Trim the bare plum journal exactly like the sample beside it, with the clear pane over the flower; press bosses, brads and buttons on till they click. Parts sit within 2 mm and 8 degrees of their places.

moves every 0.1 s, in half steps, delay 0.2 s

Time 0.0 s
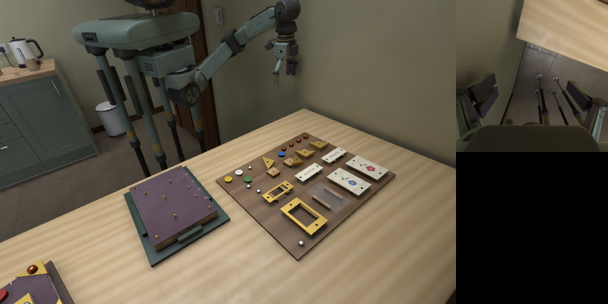C535 R550583487500600500439500421120e501555555

hold
B505498495
B517494482
B531488467
B543483454
B548481449
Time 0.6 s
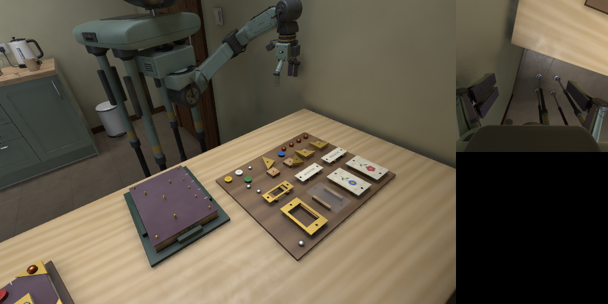C535 R552583469500600500433500425120e505555544

B547482450
B538485459
B523491475
B508496490
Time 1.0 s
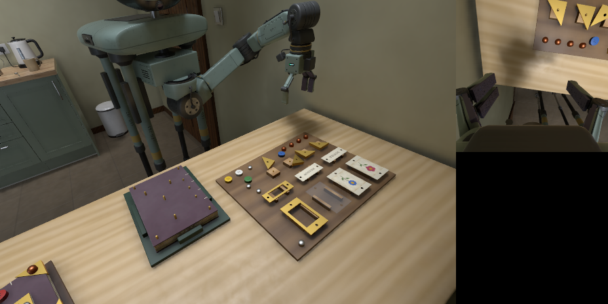C535 R552584434500600500425500434120e516555511

hold
hold
hold
hold
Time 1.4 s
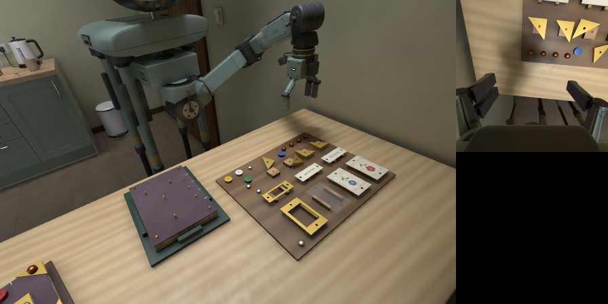C535 R551583430500600500424500436120e517555507

hold
R491498495500504500500
R480496486500510500500
R454494467499522501500
R427494446497532503500e514498477
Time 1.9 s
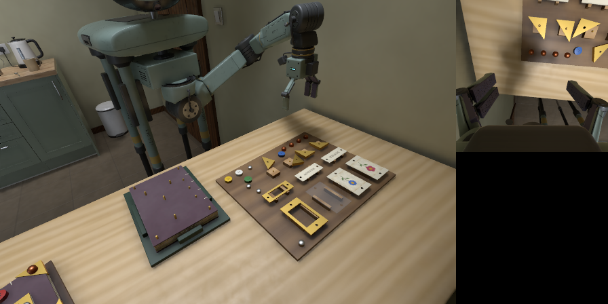C535 R550583429500600500422500437120e517555506

R408496431496542504500e518494467
R398498424496548504500e524496454
R391500420496550504500e528498441
R391500420494550506500e527496434
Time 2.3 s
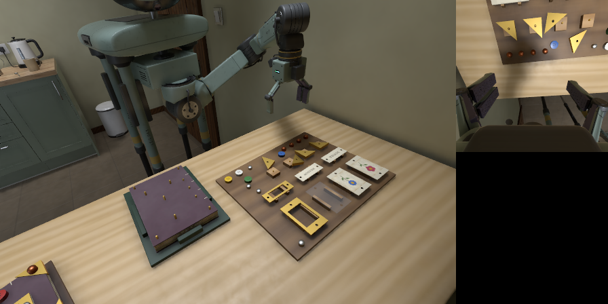C535 R531582415498600498407497463120e521554499

R389500419493552504500e527494426
R392500419493552504500e526494417
R394500420493550504500e522494410
R389500419492550503500e518494401
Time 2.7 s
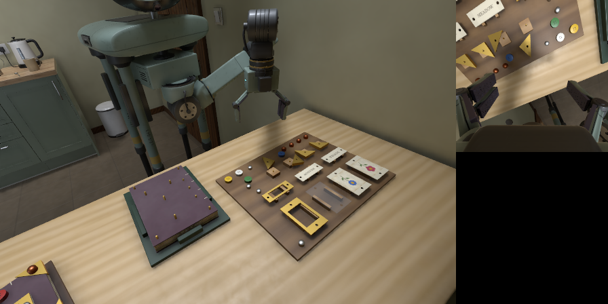C535 R508582398495600496400495500120e527553484

R391500420492550503500e512492395
R391498420492550503500e503490390
R392500419492550503500e496492386
R394500420490550502500e489496384
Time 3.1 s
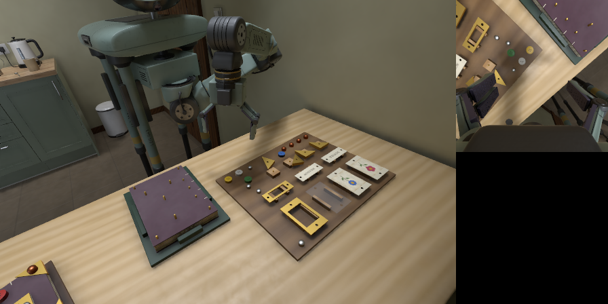C535 R487582383492599494406494533120e529550461

R395500422489548503500e487518372
R404500430490542502500e482526377
R421502441492536503500
R444500457493526502500
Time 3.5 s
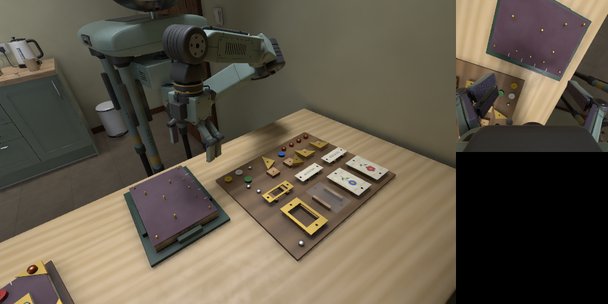C535 R465582367488599491423496564120e525552435

R467498474494516500500
R483500486
R496500493499502501500
hold
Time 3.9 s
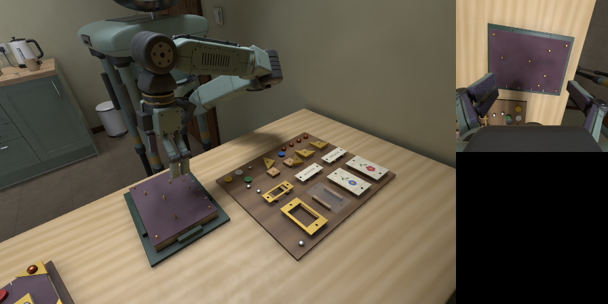C535 R454582359486599490435499576120e522553425

hold
hold
R510500501
R524500504499500499481
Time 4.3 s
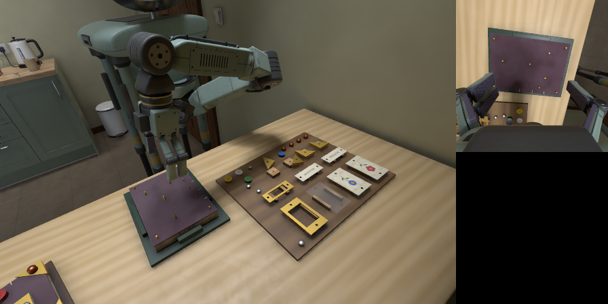C535 R454582358486598490436498577120e522553425

R557500507500500497500e518508531
R589500511503502497500e526516545
R618500513503502497500e531524554
R629500515504502496500e530526556
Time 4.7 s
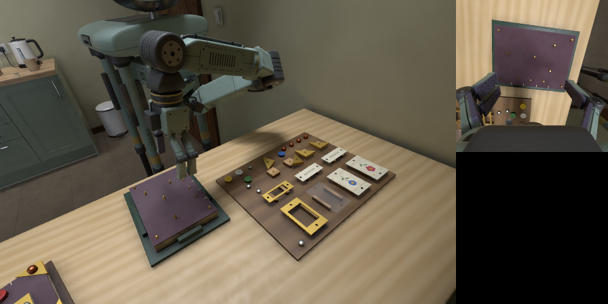C535 R465582360487599490436499577107e526556431

R635500515503502494500e524522553
R635500515503504494500e514498563
R635502515503502494500e507488559
R632500515503502494500e504492545
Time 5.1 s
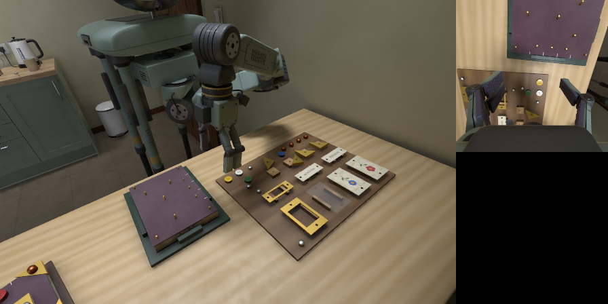C535 R493582363489599492438499578101e531559443

R630506514503502494500e500486541
R635514513504502493500e499490533
R633522514503502491500e505504518
R632532513503502494500e509518511
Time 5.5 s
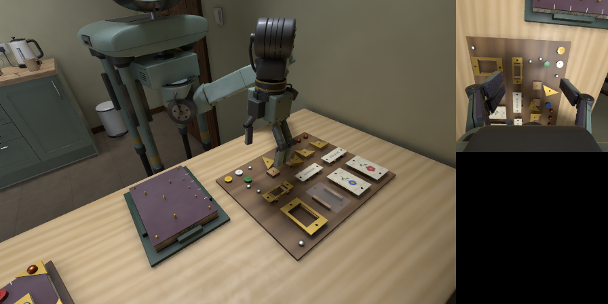C535 R522583366492600495439499579101e532558452

R635538513503502494500e509522503
R633540514501502493500e508522494
R633542514503502491500e505520489
R632542513e504516476
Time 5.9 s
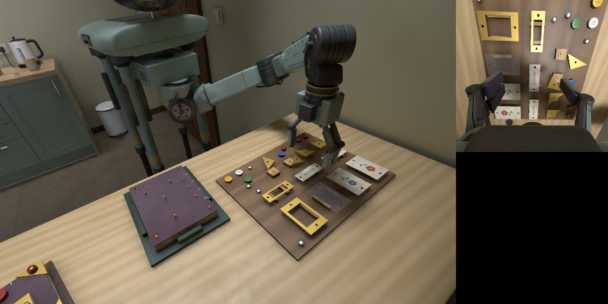C535 R550591370495600497440500580101e533562453

R626542513503502494500e501514470
R609536510501502493500
R585530507501502493500
R560528504
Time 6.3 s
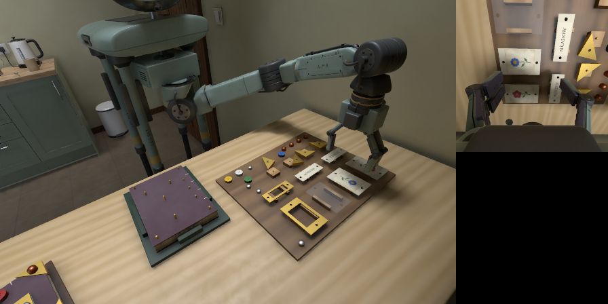C535 R579600373498600499442500581101e534566447

R533520501
R513512498
hold
R501502499
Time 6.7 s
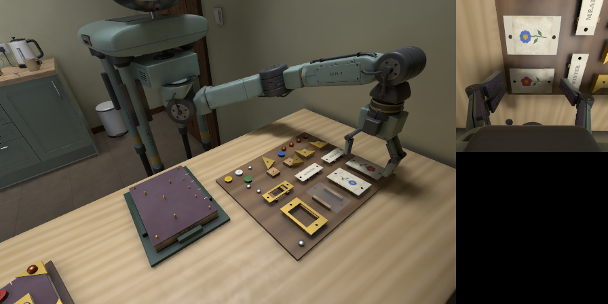C535 R585604374499600499442500581101e534568444

hold
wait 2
R501502501
R504506504
R507512507
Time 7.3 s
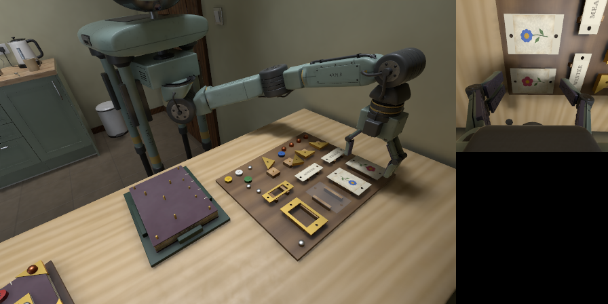C535 R585604374500600499442500581101e534568444

R509514505
R506516503501502499500
R501516501
R501514501500500500500
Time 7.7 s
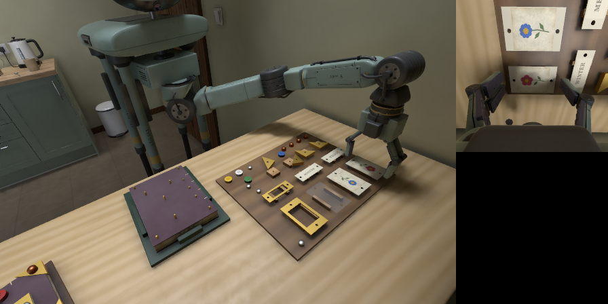C535 R587606375500600499442500581101e534570445

R501508501
hold
hold
R500500500500500500486
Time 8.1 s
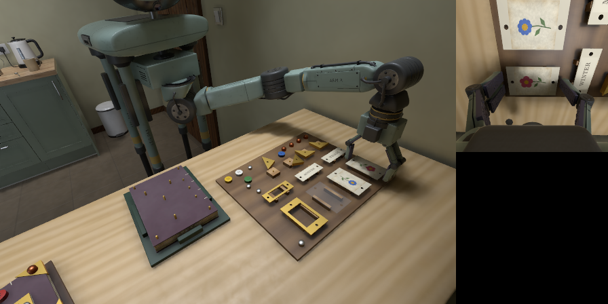C535 R587609375500600500442500582101e535571445

hold
hold
hold
hold
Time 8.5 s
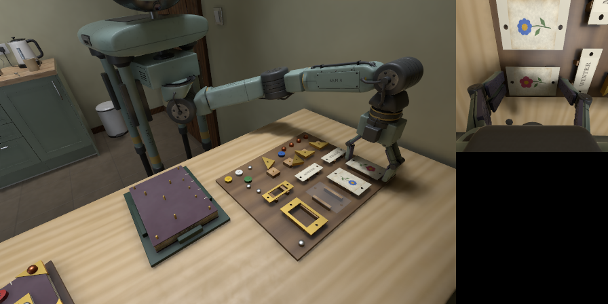C535 R587609375500600500442500582091e535571445

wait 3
R499492499
R494482497
R477468495e494478506
R455462490
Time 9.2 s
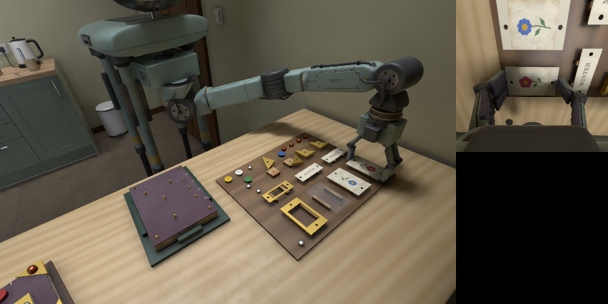C535 R587608375500600500442500582090e535570445

R420462482
R393466476
R378478474501502501500e499488524
R374490473e496484518
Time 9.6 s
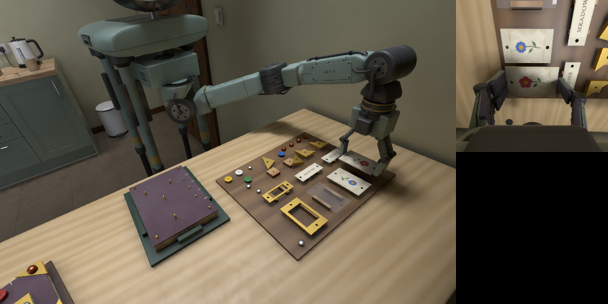C535 R571599371501600500442501582090e534566449

R372498472e490468513
R368500470e490470502
R371500470e491480492
R372502469500502503500e492488479
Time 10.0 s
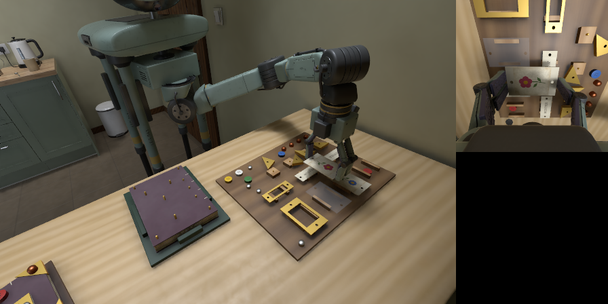C535 R547598366501600500443500582090e533560452

R371500470e491488469
R368500470e489486462
R372500472e490498449
R371500470e487502441
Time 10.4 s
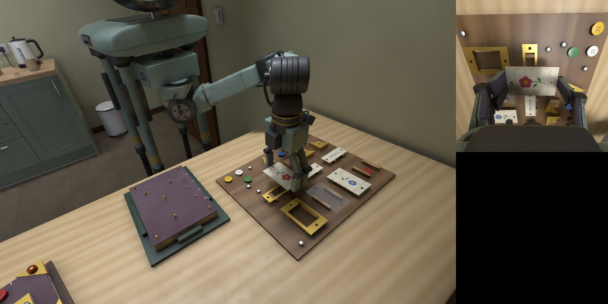C535 R519598360501600500444500583090e531557446

R373500470499502501500e479492438
R372500472e472484434
R372500472e466482429
R373502470e460482426
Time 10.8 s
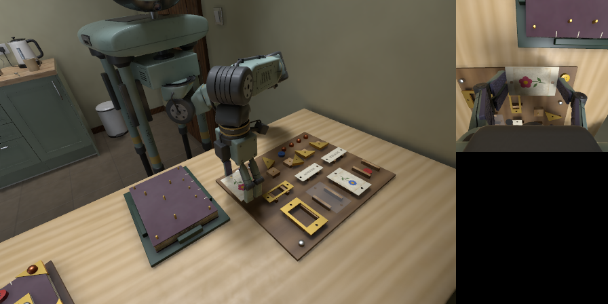C535 R492598354501600500444501583090e526555433

R381504472e457484429
R395504477e460500432
R420504482
R443504487500502503500
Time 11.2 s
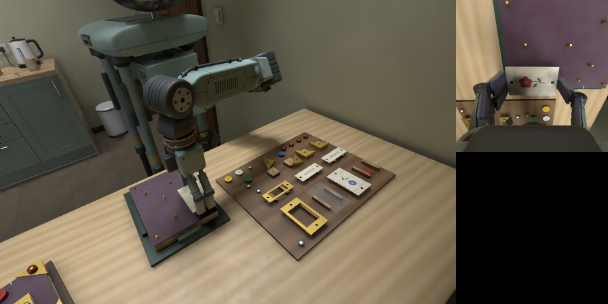C535 R465599348501600500444501583090e518552417

R470502494
R489502497
hold
hold
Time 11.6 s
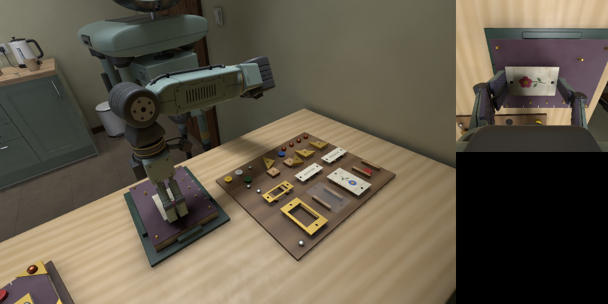C535 R455599345500600500445500584090e514553412

hold
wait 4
R500502500
R499506501
R499508501
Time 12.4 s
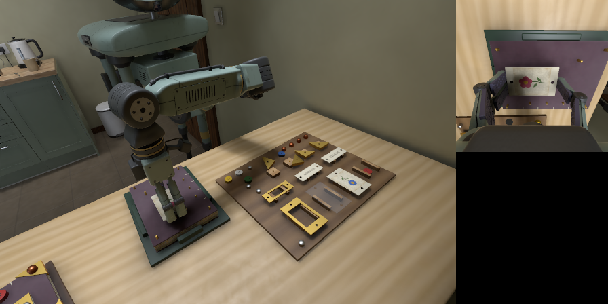C535 R455599345500600500445500584090e514553412

R500510500
R500510500
R500510500
R500510500
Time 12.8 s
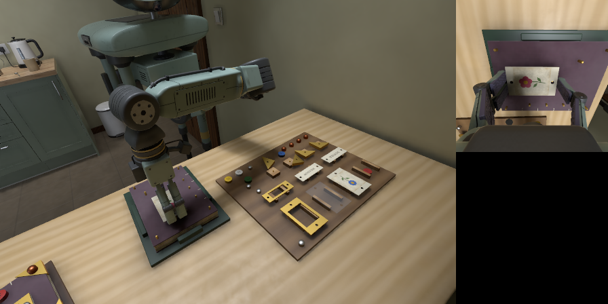C535 R455601345500600500445500583090e515554412

R500512500
R500510500
R500508500
hold
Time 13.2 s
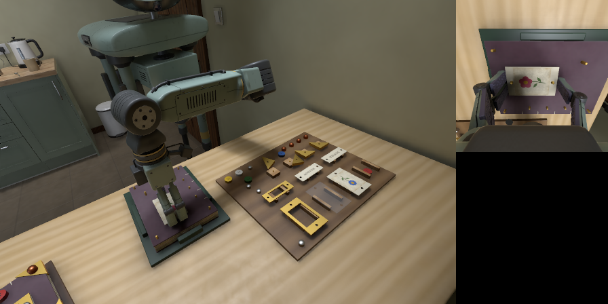C535 R455604345500600500445500584090e515555411

hold
R500504500500500500509
hold
hold
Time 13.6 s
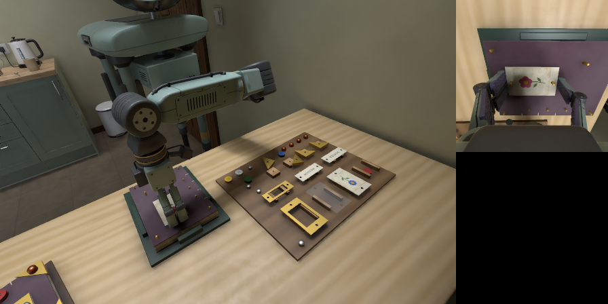C535 R455604345500600499445500584090e515556411

hold
hold
hold
R500494500
R500486500
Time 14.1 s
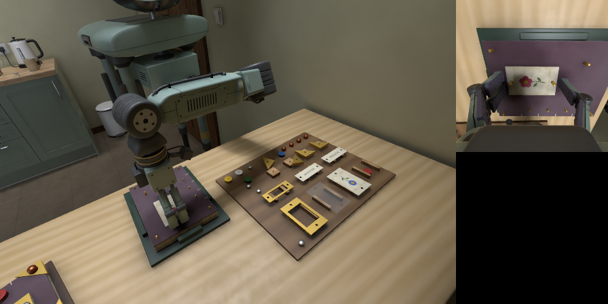C535 R455605345500600500445500584099e515556412

R510480501
R527476501500500500503
R564480503e521494533
R599486503e532500550
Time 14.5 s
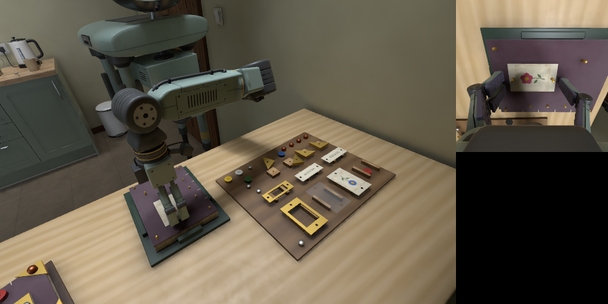C535 R457601346500600500445500583099e516555413

R626492507500498500500e541512558
R640498507e541520561
R650500508e535520559
R647500508501498499500e528518552
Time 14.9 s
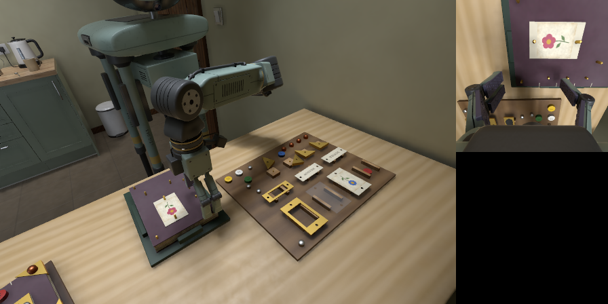C535 R486599347499600499444500583102e524557425

R650502508e522514543
R649504507e518514536
R649508507500498497500e513514524
R646510507e510516515
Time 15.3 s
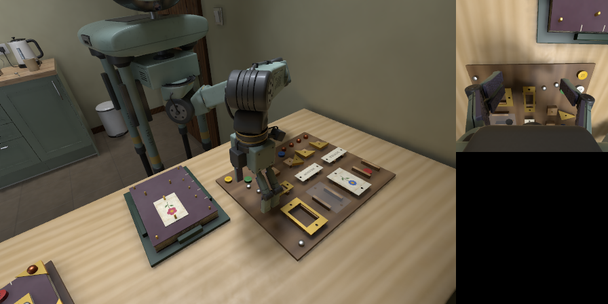C535 R514599349499600500444499583102e529561435

R637514507499498499500e509518508
R622514506e504514498
R591514504e501508493
R561512500
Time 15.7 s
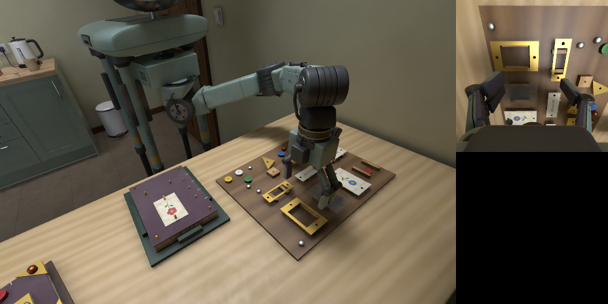C535 R543602350499600500442499582102e531564437

R534510499
R514506497
hold
hold
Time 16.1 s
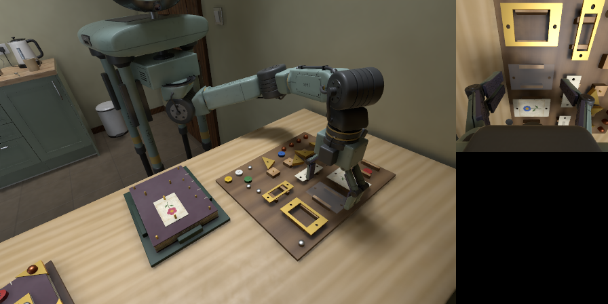C535 R552604351499600500443500582102e531566435

R500500500
hold
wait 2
R499506501
R499514501
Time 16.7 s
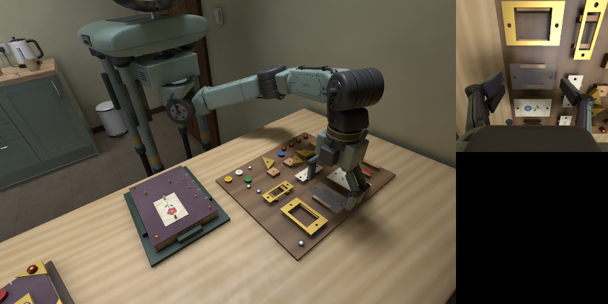C535 R552604350500600500443500582102e531566435

R500520500
R499522499
R499518499
R500510500
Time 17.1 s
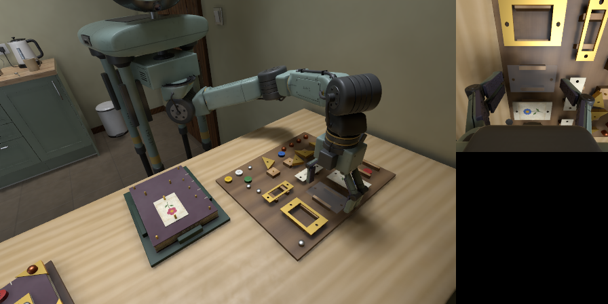C535 R552608350500600500442500582102e532568436

R500504500
hold
R500500500500500500485
hold
hold
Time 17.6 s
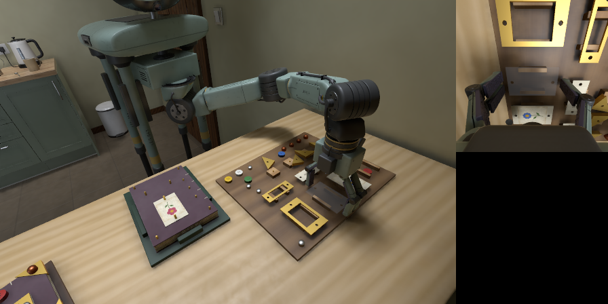C535 R552609351500600500442500582102e532569436

hold
hold
hold
hold
hold
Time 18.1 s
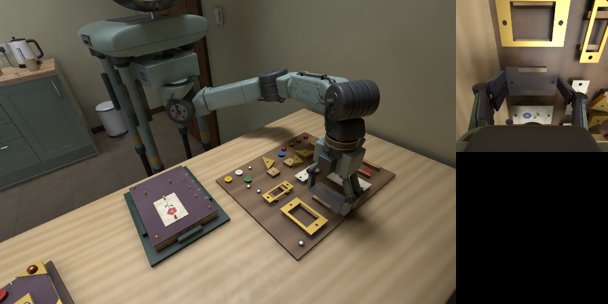C535 R552609351500600500442500582090e532569436

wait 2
R500492500
R494482500
R474470498
R450462497e493474502
R414460495501502499500e492470503
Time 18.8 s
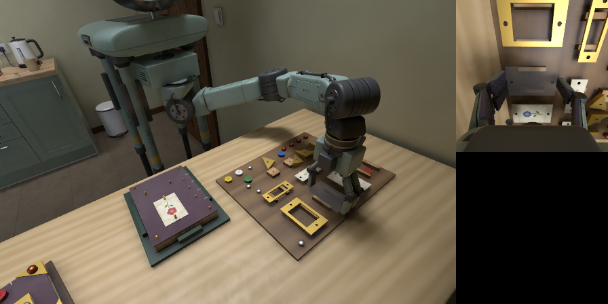C535 R550605350500600499442500582090e532567436

R384466494e492474500
R365478493e493484493
R365492493e493490487
R363498493500502503500e490488479
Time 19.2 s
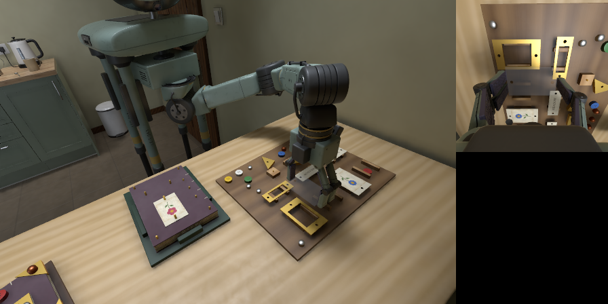C535 R527598349501600500443501582090e530562436

R358500492e485486472
R361500492e479484461
R361500492501502501500e475484454
R358500492e469484446
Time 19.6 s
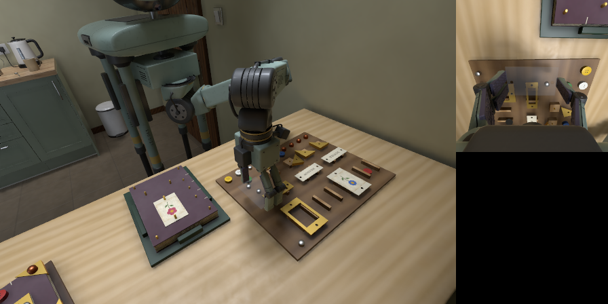C535 R498598348501600500444501583090e527558430

R361502492e466484443
R374502493e465486444
R388504493500502503500e463488448
R411506495
